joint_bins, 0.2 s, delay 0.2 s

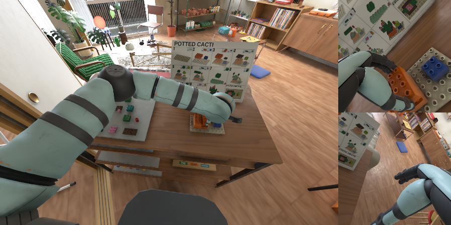R joints 114 97 -68 107 -132 123 -164, 449 -369 377, -7 4 -100, 90 -42 -8, 81, tips 13 -10 103, 18 89 104, 3 90 105. L joints 102 14 -90 86 83 -93 130, 491 -117 58, 0 0 -100, -100 0 0, 57, tips 13 -4 105, 20 -73 105, 5 -74 105. Torso joints 230. Base. Head 7 43. Camera 148 8 498, 62 9 -78, 12 -99 -2

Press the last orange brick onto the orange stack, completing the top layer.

128 128 128 128 128 128 128 255 128 128 128 128 128 128 128 128 128 128 128 128 128 128 128 128 135 128 128 128 128 128 128 128 128 128 128 128 128 128 128 128
